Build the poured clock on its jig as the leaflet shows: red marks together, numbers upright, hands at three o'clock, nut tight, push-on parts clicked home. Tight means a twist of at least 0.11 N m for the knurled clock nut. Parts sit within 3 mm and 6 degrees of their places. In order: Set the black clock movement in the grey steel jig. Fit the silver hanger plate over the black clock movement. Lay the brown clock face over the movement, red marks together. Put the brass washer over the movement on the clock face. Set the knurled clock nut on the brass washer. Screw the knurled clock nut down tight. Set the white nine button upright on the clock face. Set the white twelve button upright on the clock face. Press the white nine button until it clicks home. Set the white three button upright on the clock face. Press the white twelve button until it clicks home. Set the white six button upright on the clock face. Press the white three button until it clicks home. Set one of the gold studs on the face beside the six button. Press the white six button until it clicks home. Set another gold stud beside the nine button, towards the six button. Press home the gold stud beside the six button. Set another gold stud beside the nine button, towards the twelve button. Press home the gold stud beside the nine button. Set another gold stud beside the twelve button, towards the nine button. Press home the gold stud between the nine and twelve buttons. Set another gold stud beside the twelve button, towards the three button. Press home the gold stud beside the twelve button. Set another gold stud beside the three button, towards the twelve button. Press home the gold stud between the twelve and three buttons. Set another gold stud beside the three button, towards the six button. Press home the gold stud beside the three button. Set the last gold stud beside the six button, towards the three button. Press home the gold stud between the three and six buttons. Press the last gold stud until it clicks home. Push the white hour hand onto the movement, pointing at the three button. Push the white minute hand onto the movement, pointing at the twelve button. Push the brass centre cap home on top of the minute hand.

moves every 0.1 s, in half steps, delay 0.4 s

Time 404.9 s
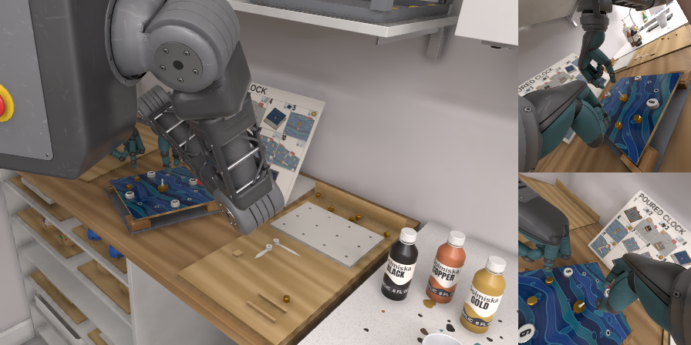C526 R453633514500600500536500593014t515527624i515568625m507543572r490541566e500602422 L423640523531595500405531501000t521456580i518453624m507456574r490460566e317568478

R610496470500536497500e536494462
R610500470498538499500e534492461
R613500469500538500500
R613500469500538500500
R611502468498536499500
